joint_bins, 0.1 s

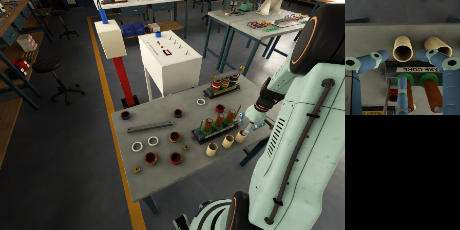R joints 51 25 114 10 38 -119, 269 -344 110, 0 1 -100, 50 87 1, 54, tips 0 -35 146, 30 17 146, -31 17 146. Torso joints 282. Base. Camera 42 178 709, 59 -27 -76, -42 -91 0

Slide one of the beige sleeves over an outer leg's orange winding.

126 131 130 127 122 130 98 128 128 128 128 128 128 128 128 128 128 128 128 128
